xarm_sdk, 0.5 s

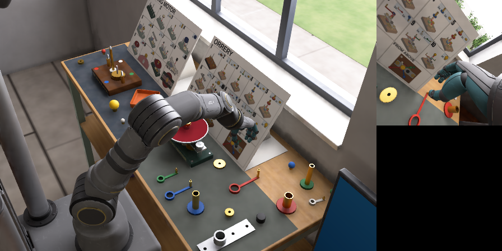R 554 79 147, 0 0 -100, 100 -5 0, 28, tips 13 19 104, 20 60 106, 5 60 105. Base. Camera -71 -643 1043, 38 64 -66, 86 -51 0
arm.set_servo_cartesian([554.0, 78.9, 146.8, -179.9, -0.2, 86.9])
arm.set_gripper_position(298)
arm.move_thumb(12.7, 19.3, 104.0)
arm.move_index(20.0, 60.0, 105.5)
arm.move_middle(5.3, 60.4, 104.9)
base.move(0.0, 0.0, 0.0)

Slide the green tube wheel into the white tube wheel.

arm.set_servo_cartesian([635.6, -26.6, 132.0, -180.0, -0.1, 83.8])
arm.set_gripper_position(316)
arm.move_thumb(12.8, 18.3, 104.2)
arm.move_index(20.0, 60.5, 105.7)
arm.move_middle(5.1, 60.9, 105.0)
